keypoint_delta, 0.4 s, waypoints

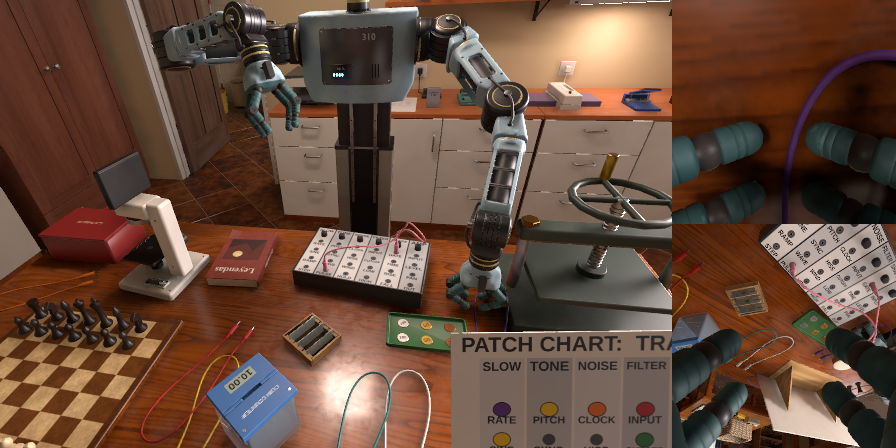R -139 256 776, 24 90 -37, 84 0 55, 47, tips 19 -32 131, 19 32 131, -19 32 131, -19 -32 131. L 292 650 600, 0 100 0, 97 0 -25, 20, tips 19 18 109, 19 -18 109, -19 -18 109, -19 18 109. Base. Camera 1402, -3 56 83, 100 5 0

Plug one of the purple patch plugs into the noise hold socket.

R501500499496500499503500504t500499500i500500500m500500500r500499500 L500502501492501500507501497t500496501i500504501m500504501r500496501 B500500500
